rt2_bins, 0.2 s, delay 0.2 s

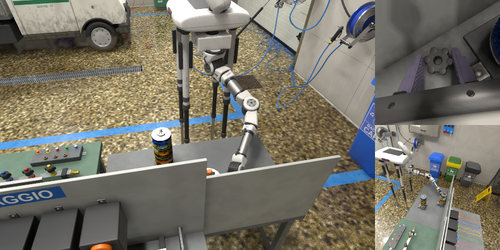R 996 -112 20, 66 -25 -71, -36 -93 0, 43. Base. Camera 1514 -416 1079, -75 14 -65, 20 98 -2

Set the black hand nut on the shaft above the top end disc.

0 124 129 140 128 128 125 180 128 128 128
